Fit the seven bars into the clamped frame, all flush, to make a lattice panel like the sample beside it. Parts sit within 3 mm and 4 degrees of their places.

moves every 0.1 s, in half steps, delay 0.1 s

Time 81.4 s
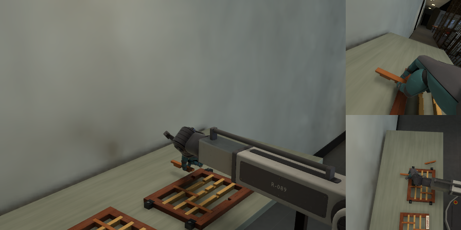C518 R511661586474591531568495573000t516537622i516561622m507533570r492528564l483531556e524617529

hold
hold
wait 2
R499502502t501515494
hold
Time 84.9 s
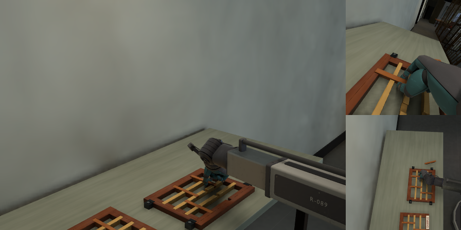C518 R530669571470592525568502573000t515537622i516561622m507533570r492528564l483531556e545623516

hold
R499502502
Rt503516493
hold
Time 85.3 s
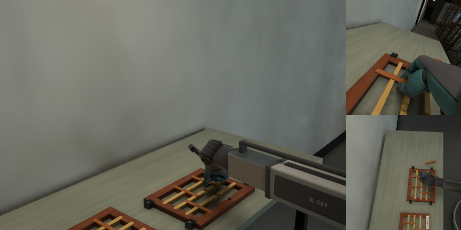C518 R530669570469592525567502574000t515537622i516561622m507533570r492528564l483531556e545623516

R500500500t502512495i501493498
R500502500t500504499i500497500r500500499
R500504500t500499500i500501500r500500501
Rr499500500
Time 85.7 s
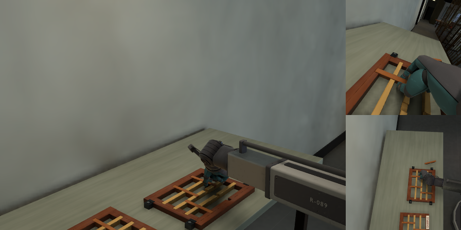C518 R530670570469592525567502574000t516537622i516561622m507533570r492528564l483531556e545623516

Rt500499500r500500499
R499500502t500499500i500501500r500500499
Rt500497500i500503500
Rt500492500i499507501m500500504r500500503l500500503
Rt500490500i499508501m500501506l500500505
